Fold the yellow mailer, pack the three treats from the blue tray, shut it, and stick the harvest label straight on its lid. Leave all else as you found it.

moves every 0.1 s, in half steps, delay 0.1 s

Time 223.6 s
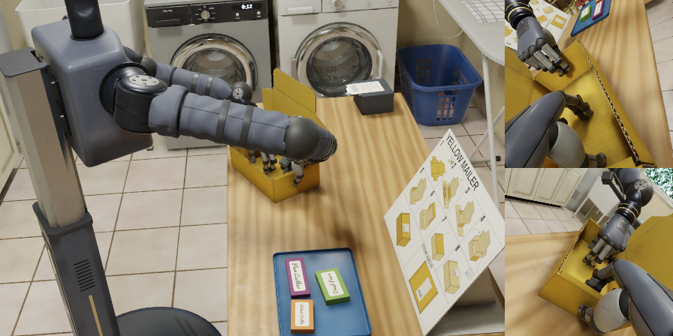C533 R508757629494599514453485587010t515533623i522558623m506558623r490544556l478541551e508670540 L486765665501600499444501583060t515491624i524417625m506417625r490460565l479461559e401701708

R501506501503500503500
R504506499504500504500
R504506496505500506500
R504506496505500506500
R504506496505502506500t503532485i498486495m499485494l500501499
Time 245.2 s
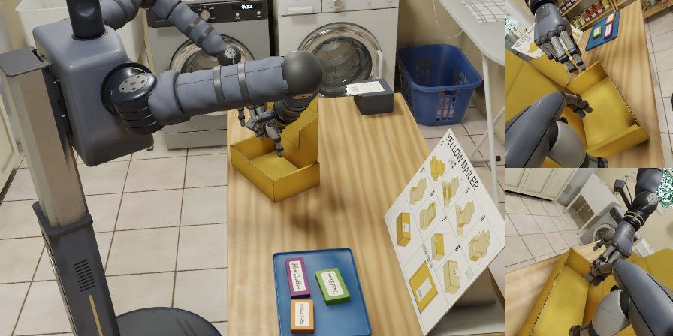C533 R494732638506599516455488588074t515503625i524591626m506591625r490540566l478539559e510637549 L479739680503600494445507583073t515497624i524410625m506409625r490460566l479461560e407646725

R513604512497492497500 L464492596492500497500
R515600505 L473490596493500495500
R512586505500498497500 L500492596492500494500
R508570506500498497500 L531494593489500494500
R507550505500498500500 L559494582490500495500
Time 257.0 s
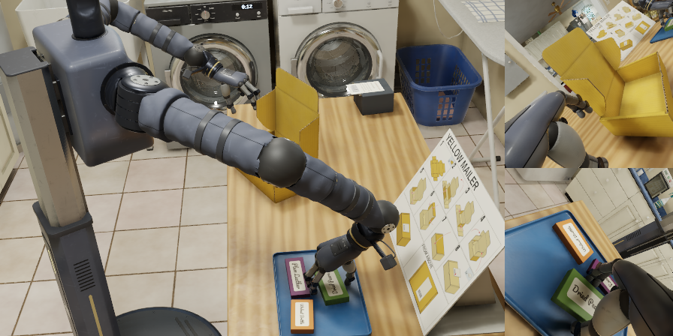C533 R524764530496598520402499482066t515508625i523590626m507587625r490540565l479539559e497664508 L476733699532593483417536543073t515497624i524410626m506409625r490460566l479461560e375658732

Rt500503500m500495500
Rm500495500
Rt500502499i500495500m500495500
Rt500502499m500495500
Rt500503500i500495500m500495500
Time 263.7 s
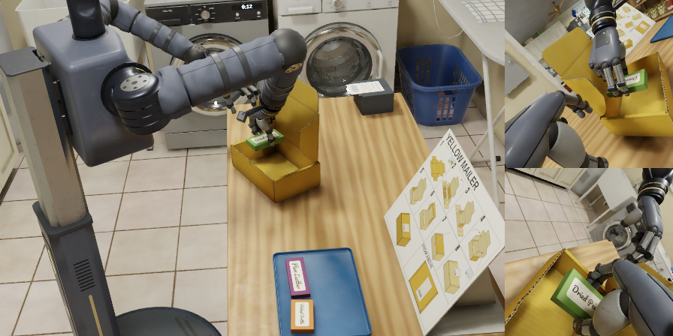C533 R491741664518598510449500586051t515514624i523580625m506579625r490543556l478542551e505639582 L476733699532593483417536543073t515497624i524410626m506409625r490460566l479461560e375658732

hold
hold
hold
hold
R499500501
R497500500
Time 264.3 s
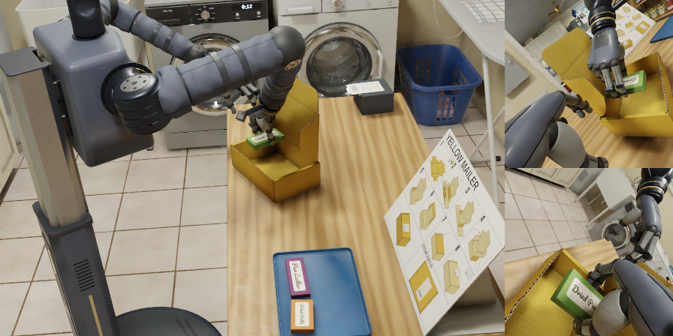C533 R491741664518598510450500587051t515514624i523580625m506579625r490543556l478542551e504638584 L476733699532593483417536543073t515497624i524410626m506409625r490460566l479461560e375658732

hold
hold
hold
R501516499
R504536499
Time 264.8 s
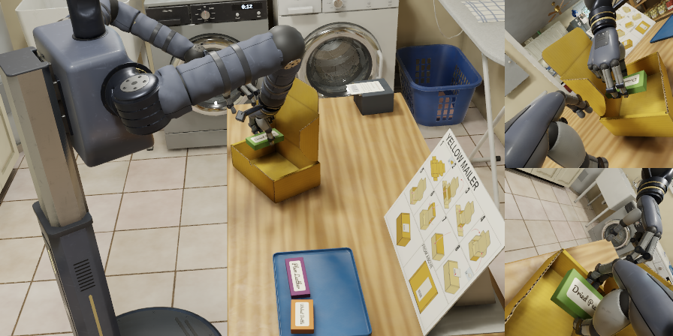C533 R491741664518598511450500587051t515514624i523580625m506579625r490543556l478542551e504638584 L476733699532593483417536543073t515497624i524410626m506409625r490460566l479461560e375658732

R504554499
R503560500
R500562500
R500558500500500500500
R499548499
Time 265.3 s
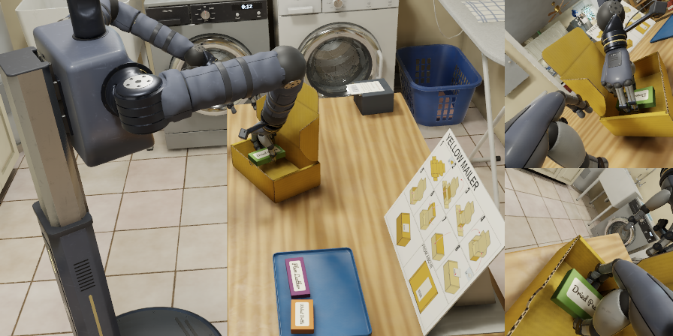C533 R491756664518598510450500587051t515514624i523580625m506579625r490543556l478542551e504650585 L476733699532593483417536543073t515497624i524410626m506409625r490460566l479461560e375658732

R500536497
R500524500
R500514500
R500506500
hold
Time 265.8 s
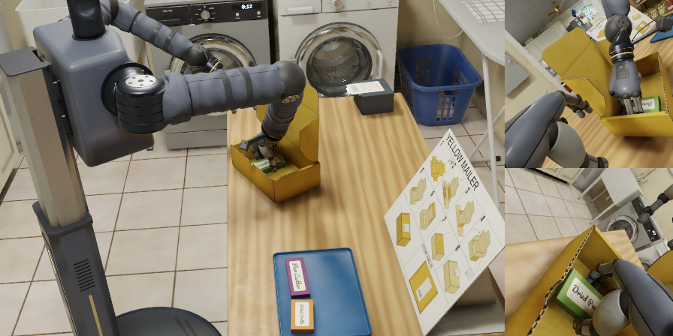C533 R491764664518598510450500587051t515514624i523580625m506579625r490543556l478542551e504659585 L476733699532593483417536543073t515497624i524410626m506409625r490460566l479461560e375658732

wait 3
Rt500509499i500497500m500494499
Rt500499500i500499500m500499500
Rt500499500i500502500m500501500
Rt500498500i500503500m500503500
Rt500498500i500505500m500504500
Rt500495500i500506500m500506500r500499502l500499501
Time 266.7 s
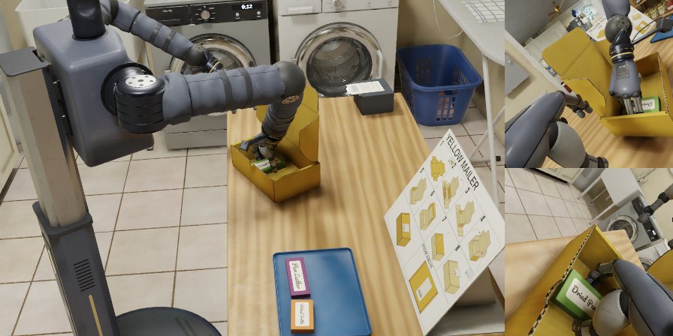C533 R491764664518598510450500587056t514511624i524582625m506581626r490543556l478542551e504659585 L476733698532593483417536543073t515497624i524410626m506409625r490460566l479461560e375658732

Rt500496500i500504500r500497503l501498505
Ri500501500r500498506l500499503
Rr500499504l501499506
Rt501500500
Rr500500502l501499504
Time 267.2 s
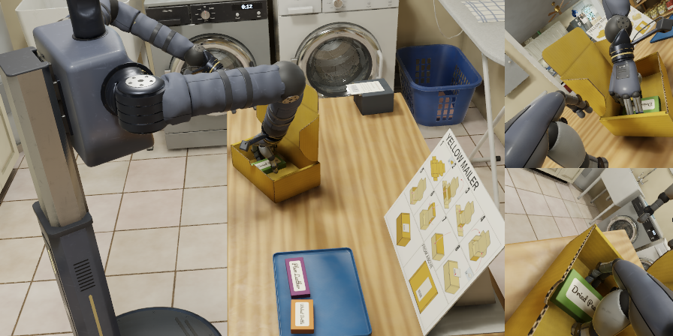C533 R491764664518598510450500587065t514507624i524586625m507587626r490541562l479540556e504659585 L476733698532593483417536543073t515497624i524410626m506409625r490460566l479461560e375658732

Rr500500502
R500498500r500500502
R500494500r500500502
R500484500r500500502
R499470499
R499456499
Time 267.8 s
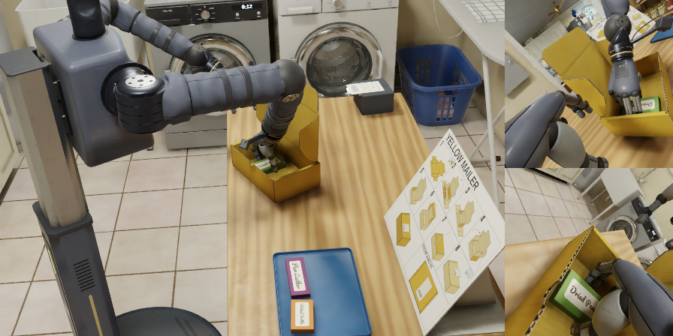C533 R491763664518598510450500587065t515507624i524586625m507587626r490540565l479539559e504658585 L476733699532593483417536543073t515497624i524410626m506409625r490460566l479461560e375658732

R500444500
R500452500
R500476500
hold
hold
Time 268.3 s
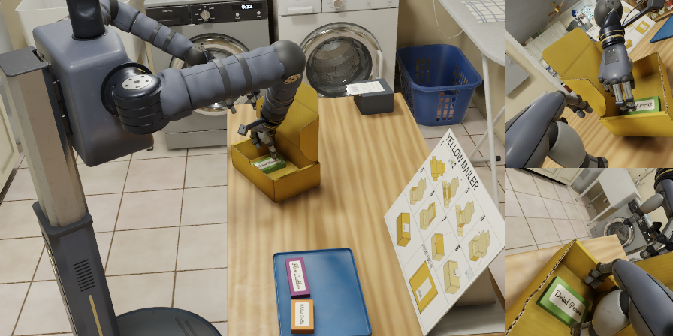C533 R491752664518598510450500587065t515507624i524586625m507587626r490540565l479539559e504647585 L476733698532593483417536543073t515497624i524410626m506409625r490460566l479461560e375658732

hold
R500468500t500497500i500504500m500504500
R500442497
R501454483502506506500
R502484466506512513500
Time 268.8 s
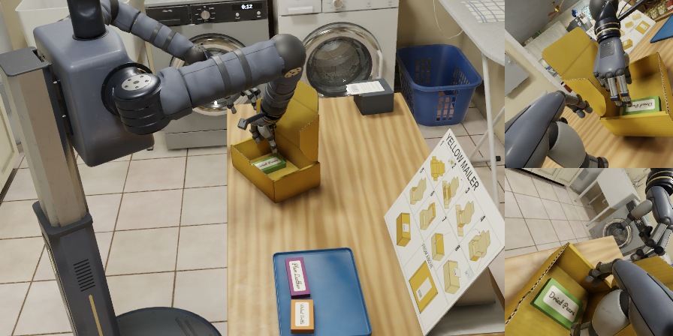C533 R491745664518598511450500587070t515505624i524589625m507590626r490540566l479539559e504641584 L476733699532593483417536543073t515497624i524410626m506409625r490460566l479461560e375658732

R504496451509518519500
R506496444510522520500
R503496446507520517500
R500496455506518516500
R500498460506516513500
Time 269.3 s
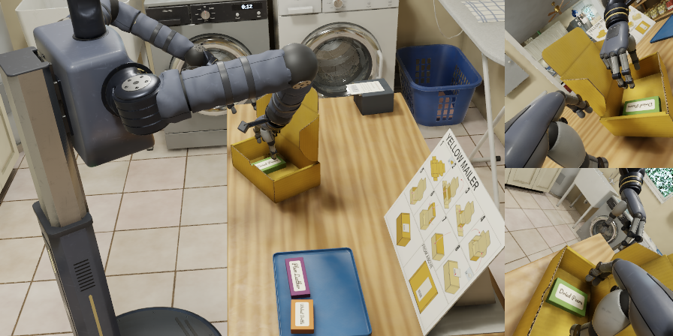C533 R492743652505599516466487593071t515504624i524590625m507590626r490540566l479539559e510642567 L476733698532593483417536543073t515497624i524410626m506409625r490460566l479461560e375658732

R502498460505516512500
R503498458505518512500e503502455
R503496458506518513500e502502451
R501496459506518513500e500510446
R501498459505518512500e499510442
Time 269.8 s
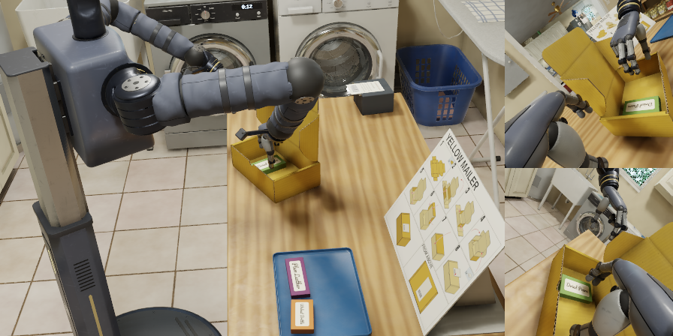C533 R492742641496598521484479596071t515504624i524590625m507590626r490540566l479539559e511644553 L476733698532593483417536543073t515497624i524410626m506409625r490460566l479461560e375658732

R501498459505520512500e496514442
R501498459505520512500e494516442
R501498459504520510500e491518439
R503496458504520510500e488514438
R501496459504520510500e485516438
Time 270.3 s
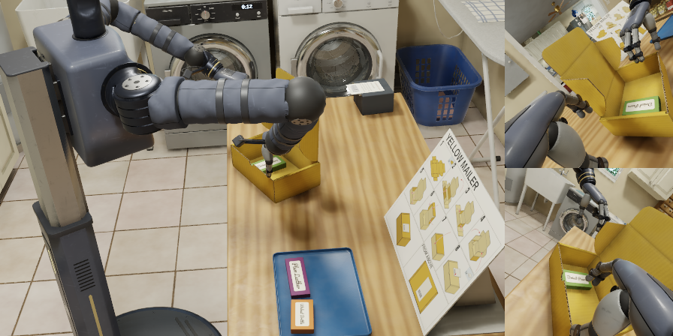C533 R492741631491596527502474596071t515504624i524590625m507590626r490540566l479539559e510648537 L476733698532593483417536543073t515497624i524410626m506409625r490460566l479461560e375658732

R501498459504520510500e483518438
R501498459504522510500e480516438
R501498459504522510500e475520439
R501496459505522509500
R500498457504520507500
